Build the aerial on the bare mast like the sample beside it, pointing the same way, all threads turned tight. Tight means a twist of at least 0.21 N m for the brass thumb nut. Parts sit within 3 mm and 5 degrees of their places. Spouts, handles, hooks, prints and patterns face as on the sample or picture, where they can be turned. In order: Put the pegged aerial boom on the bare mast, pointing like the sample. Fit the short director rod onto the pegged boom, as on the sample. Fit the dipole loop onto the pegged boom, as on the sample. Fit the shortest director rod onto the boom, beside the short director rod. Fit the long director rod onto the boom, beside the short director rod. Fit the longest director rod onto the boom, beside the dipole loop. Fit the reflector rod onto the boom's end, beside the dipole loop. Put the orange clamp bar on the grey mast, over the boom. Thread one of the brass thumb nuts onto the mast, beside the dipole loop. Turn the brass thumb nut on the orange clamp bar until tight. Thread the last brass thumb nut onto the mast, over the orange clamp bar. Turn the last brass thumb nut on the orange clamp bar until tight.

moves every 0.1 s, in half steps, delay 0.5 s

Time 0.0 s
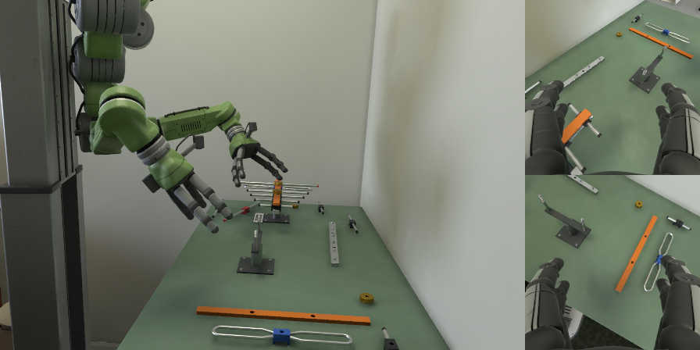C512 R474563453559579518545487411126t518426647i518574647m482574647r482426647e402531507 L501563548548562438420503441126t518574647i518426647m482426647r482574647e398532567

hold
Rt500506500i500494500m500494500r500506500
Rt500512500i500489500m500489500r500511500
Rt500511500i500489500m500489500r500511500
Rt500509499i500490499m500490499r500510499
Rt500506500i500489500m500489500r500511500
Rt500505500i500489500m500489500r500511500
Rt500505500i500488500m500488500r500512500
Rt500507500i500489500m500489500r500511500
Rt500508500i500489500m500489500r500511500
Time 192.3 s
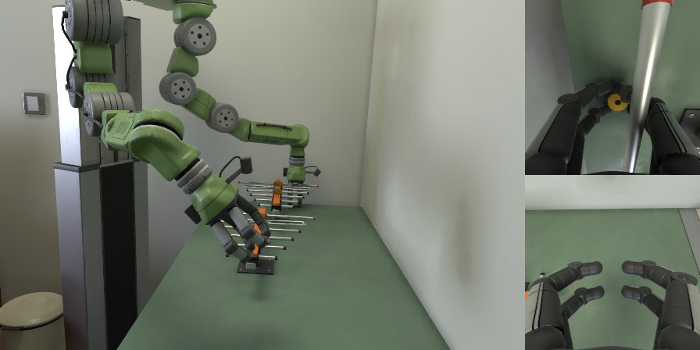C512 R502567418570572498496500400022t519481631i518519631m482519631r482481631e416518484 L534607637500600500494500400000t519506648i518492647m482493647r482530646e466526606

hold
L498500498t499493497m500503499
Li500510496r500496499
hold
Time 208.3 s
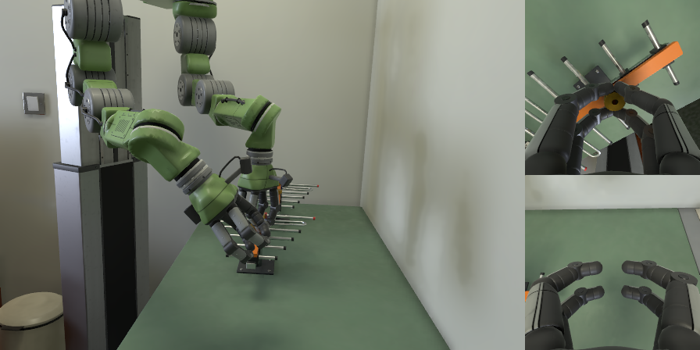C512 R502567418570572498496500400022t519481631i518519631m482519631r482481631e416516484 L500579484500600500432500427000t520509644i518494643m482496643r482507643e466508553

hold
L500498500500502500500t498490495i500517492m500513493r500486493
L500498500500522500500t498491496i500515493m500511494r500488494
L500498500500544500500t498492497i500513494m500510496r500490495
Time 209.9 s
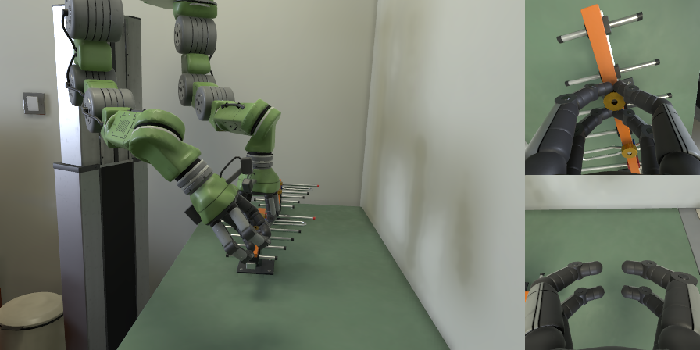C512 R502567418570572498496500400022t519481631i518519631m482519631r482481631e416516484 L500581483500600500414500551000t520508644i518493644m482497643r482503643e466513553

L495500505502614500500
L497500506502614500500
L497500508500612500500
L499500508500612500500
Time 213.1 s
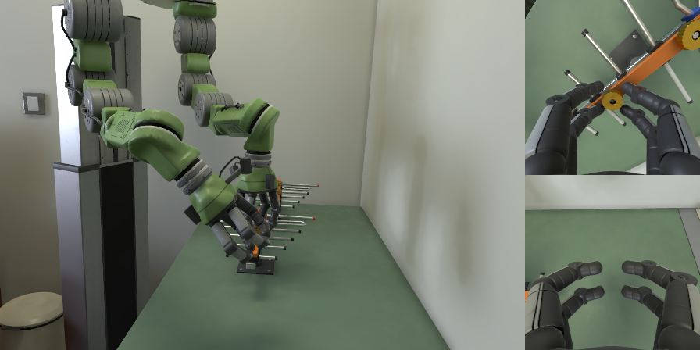C512 R502567418570572498496500400022t519481631i518519631m482519631r482481631e416516484 L499580483500600500557500582023t518519647i518481647m482481647r482519647e466516553

L499498504500390498500
L497498504500388498500
L498498502498388498500t500497500i500503500m500503500r500497500
L500500502498388500500t500495500i500505500m500506500r500495500
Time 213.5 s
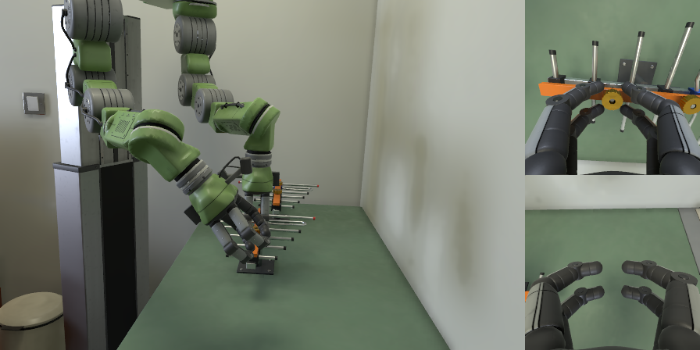C512 R502567418570572498496500400022t519481631i518519631m482519631r482481631e416516484 L499580483500600501478499598023t518519647i518481647m482481647r482519647e466514553

L500498502498388500500t500495500i500505500r500495500e502492498
L499498504500390500500t500495500i500505500m500506500r500495500
L497498504500398500500t500495500i500505500m500506500r500495500
Re502498498 L500498502500436500500t500495500i500505500m500506500r500495500e500498498
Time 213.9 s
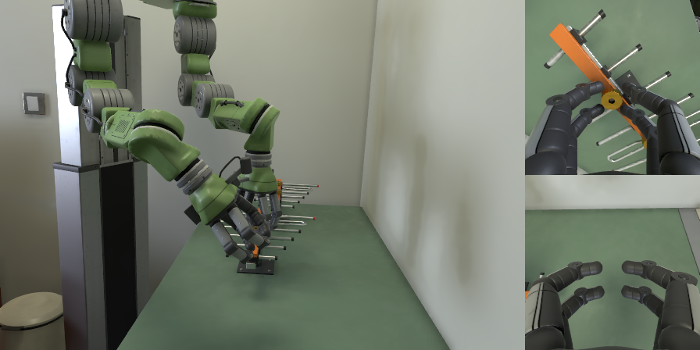C512 R502567418570572498496500400022t519481631i518519631m482519631r482481631e416516484 L499580483500600501419500558023t518519647i518481647m482481647r482519647e466511553

L499498504500476500500t500495500i500499500m500501500r500495500
Lt500499499i500502499m500504498r500498499
Lt500495497i500509496m500510495r500492496
L499500504500508500500t500491495i500516493m500516493r500487494
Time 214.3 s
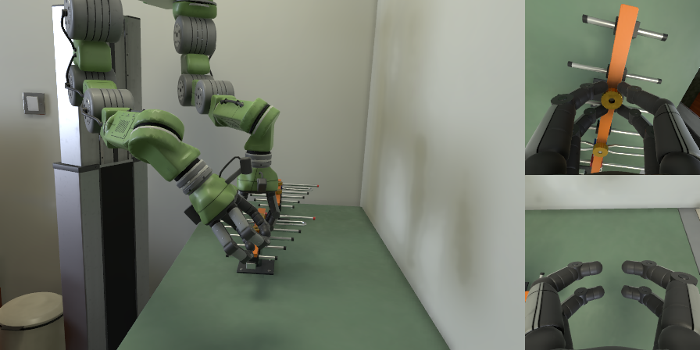C512 R502567418570572498496500400022t519481631i518519631m482519631r482481631e416516484 L499580483500600500402500480010t518513647i518487647m482487647r482513647e466508553

L499498504500548500500t500488495i500518492m500518492r500486493
L497496504500588500500t500491496i500514494m500514494r500489495
L498496502500608500500t499493497i500511495m500510495r500491496
L498496502500612500500i500513494m500512494r500489495
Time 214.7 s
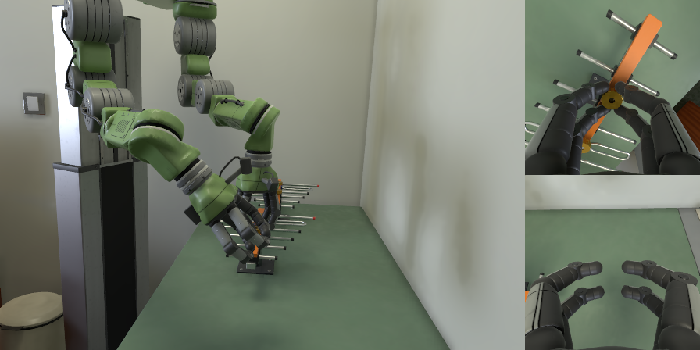C512 R502567418570572498496500400022t519481631i518519631m482519631r482481631e416516484 L499580483500600500408500461007t518510647i518488647m482489647r482510647e466508553

L497496504498612500500t499492496i500514493m500513493r500488494
L497496504498612502500t499491496i500515493m500514493r500487494
L497496504500612500500
L497496504500612500500
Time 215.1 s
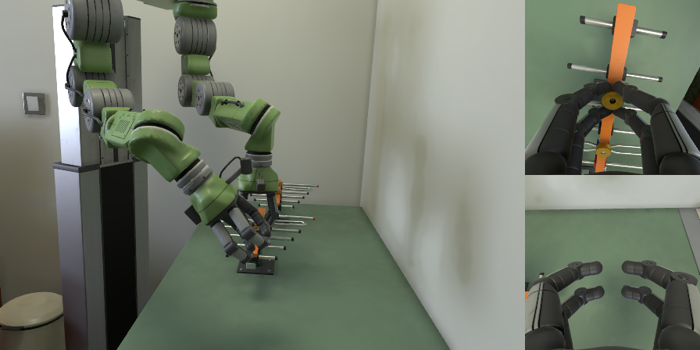C512 R502567418570572498496500400022t519481631i518519631m482519631r482481631e416516485 L499581483500600501400500504001t520508645i518491646m482493646r482507645e466509553

L497496504500612500500
L497496504500612500500
L497496504500612500500
L497496504500612500500
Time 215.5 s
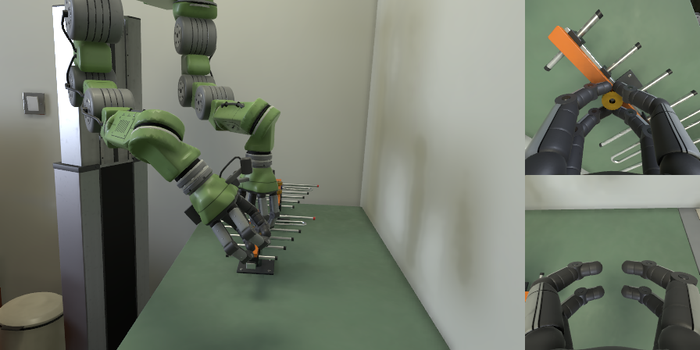C512 R502567418570572498496500400022t519481631i518519631m482519631r482481631e416516485 L499581483500600500436500577000t519507645i518491646m482493646r482507645e466512553

L497496504500610500500
L497496504502612500500
L497496504502612500500
L497496504500612500500
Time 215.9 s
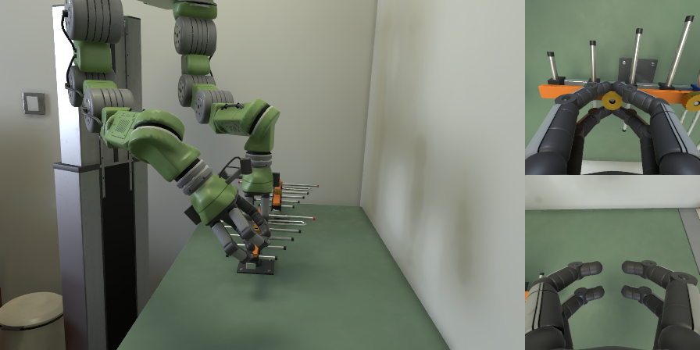C512 R502567418570572498496500400022t519481631i518519631m482519631r482481631e416516485 L499581483500600500524500597000t519507645i518491646m482493646r482507645e466516553

L497496506500612500500
L497496506500612500500
L497496504500612502500
L499496504500610502500t499492496
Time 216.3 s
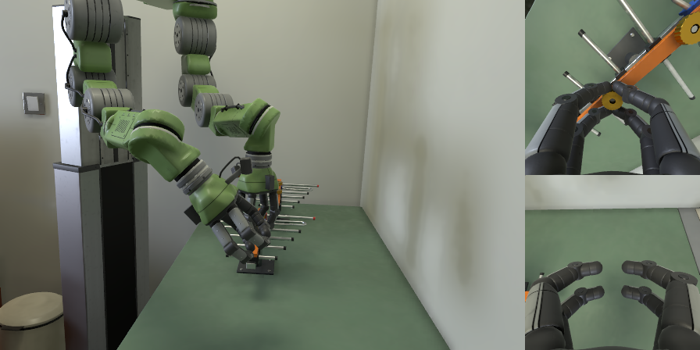C512 R502567418570572498496500400022t519481631i518519631m482519631r482481631e416516485 L499581483500600501582499557000t519507645i518491646m482494645r482507645e466517553

L499496504500612500500t499496497i500509496m500507496r500493496
L499496504500612500500t499504499i500498499m500496499r500503499
L499496504500612500500t499509501i500491501m500489501r500509501
L499494504498596500500t499509501i500490501m500488501r500510501
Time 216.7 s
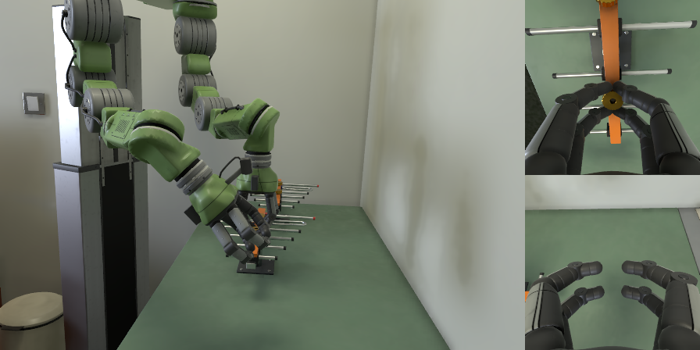C512 R502567418570572498496500400022t519481631i518519631m482519631r482481631e416516485 L499581483500600500594500467000t520507646i518492646m482494645r482507645e466520553

L499496504500520500500t499508502i500492501m500489502r500509502
L499500504500436500500t500503501i500497501m500495501r500504501
L500500502500396500500m500499500r500501500
L498500502500388500500t500499500i500501500m500501500r500499500
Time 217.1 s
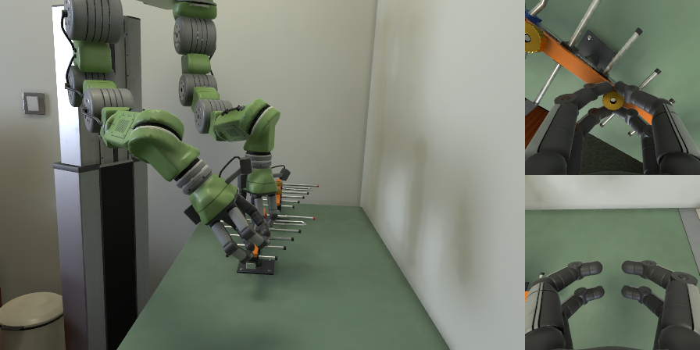C512 R502567418570572498496500400022t519481631i518519631m482519631r482481631e416516485 L499581483500600501548501412005t519510645i518490646m482492645r482510645e466522553

L498498502500388498500
L500498502500388498500
L499498504500388500500
L499498504498390500500
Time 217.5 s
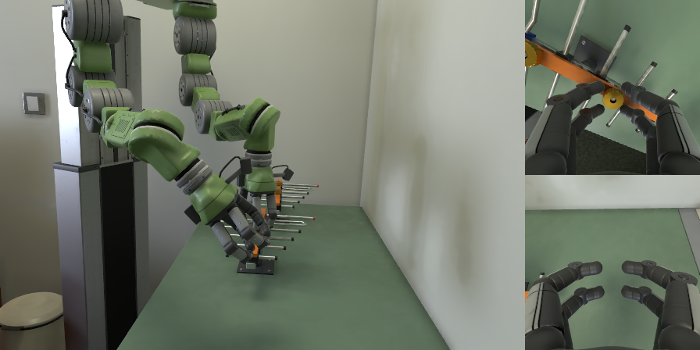C512 R502567418570572498496500400022t519481631i518519631m482519631r482481631e416516485 L499580483500600500552500414022t518519647i518481647m482481647r482519647e466522553

L499498504500390500500
L500498502500388500500
L500498502500388500500
L498500502500388500500
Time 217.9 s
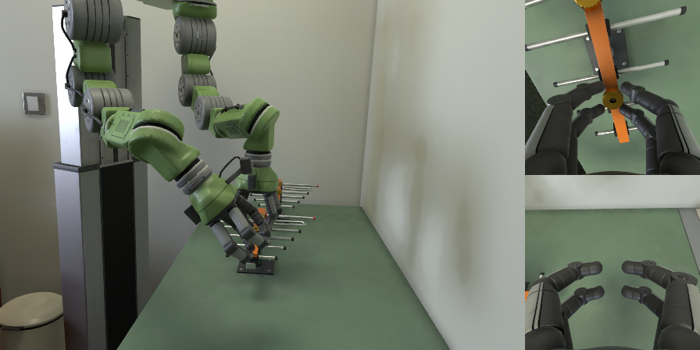C512 R502567418570572498496500400022t519481631i518519631m482519631r482481631e416516484 L499580483500600501598500481020t518518647i518482647m482482647r482518647e466519553

L497500504500388500500
L499498504500390498500
L499498504500388498500
L500498502498388500500
